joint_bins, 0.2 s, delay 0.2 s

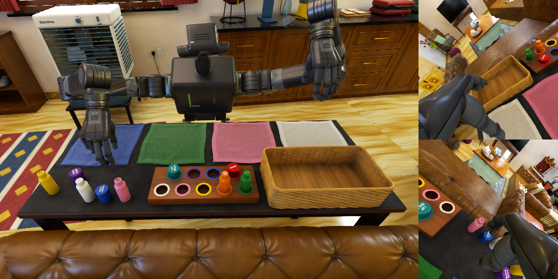R joints 140 60 -83 106 -96 86 -138, 592 -274 127, 0 0 -100, 100 7 0, 53, tips 15 13 124, 24 81 125, 6 81 125, -10 40 66, -21 39 59. L joints 160 67 -74 104 99 -111 39, 456 341 259, 0 0 -100, -100 1 0, 96, tips 15 12 123, 21 -106 124, 4 -106 125, -13 -107 122, -28 -104 102. Torso joints 38. Base. Camera 1077 21 572, -77 0 -64, 1 100 -2

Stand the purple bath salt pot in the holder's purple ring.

124 142 132 115 132 128 99 143 128 128 128 128 128 128 128 128 128 128 128 128 128 128 128 128 128 128 128 128 128 128 255 128 128 128 128 128 128 128 128 128 128 128 128 128 128 128 128 128 128 128
